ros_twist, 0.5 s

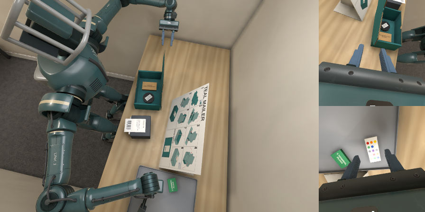R 418 -496 864, -1 -13 -99, -100 4 1, 62. L 466 276 995, -2 -76 -66, -100 2 1, 40. Base. Camera 426 -426 1655, 2 40 -92, 100 5 4

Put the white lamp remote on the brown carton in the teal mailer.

right_twist: {linear: {x: -0.003, y: 0.003, z: -0.040}, angular: {x: 0.00, y: 0.00, z: -0.02}}
right_gripper: {position: 0.062}
left_twist: {linear: {x: 0.000, y: 0.000, z: 0.000}, angular: {x: 0.00, y: 0.00, z: 0.00}}
left_gripper: {position: 0.040}
cmd_vel: {linear: {x: 0.000, y: 0.000}, angular: {z: 0.000}}
